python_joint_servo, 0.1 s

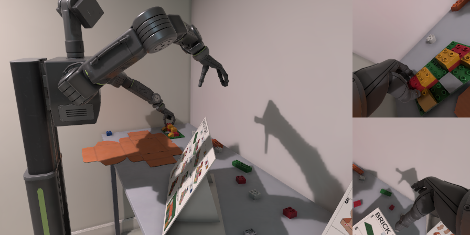R joints 129 34 -114 101 -93 67 -113, 557 -112 408, 0 0 -100, 100 0 0, 81, tips 13 -10 103, 18 89 104, 3 90 105, -11 90 102, -24 88 86. L joints 71 65 -110 53 127 -21 -27, 540 562 43, -1 0 -100, -100 -8 1, 27, tips 12 -18 104, 20 -57 105, 3 -57 105, -8 -36 47, -19 -35 43. Torso joints 758. Base. Camera 150 -1095 570, 25 93 -27, 97 -26 0
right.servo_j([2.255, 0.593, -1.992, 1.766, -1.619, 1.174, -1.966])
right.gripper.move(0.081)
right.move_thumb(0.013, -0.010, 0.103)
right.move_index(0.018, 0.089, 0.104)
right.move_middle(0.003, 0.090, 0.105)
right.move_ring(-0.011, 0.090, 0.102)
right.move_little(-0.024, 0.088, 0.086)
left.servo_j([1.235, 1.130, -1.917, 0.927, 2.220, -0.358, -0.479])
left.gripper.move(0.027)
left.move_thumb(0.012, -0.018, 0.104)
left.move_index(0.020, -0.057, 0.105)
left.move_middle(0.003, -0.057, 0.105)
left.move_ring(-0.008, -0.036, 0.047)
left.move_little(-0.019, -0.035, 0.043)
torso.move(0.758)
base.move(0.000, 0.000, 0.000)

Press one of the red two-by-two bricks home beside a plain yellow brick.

right.servo_j([2.258, 0.594, -1.991, 1.769, -1.618, 1.175, -1.965])
left.servo_j([1.243, 1.137, -1.927, 0.942, 2.206, -0.355, -0.462])
left.gripper.move(0.028)
left.move_thumb(0.012, -0.017, 0.104)
left.move_index(0.020, -0.059, 0.105)
left.move_middle(0.002, -0.059, 0.105)
left.move_little(-0.018, -0.035, 0.043)
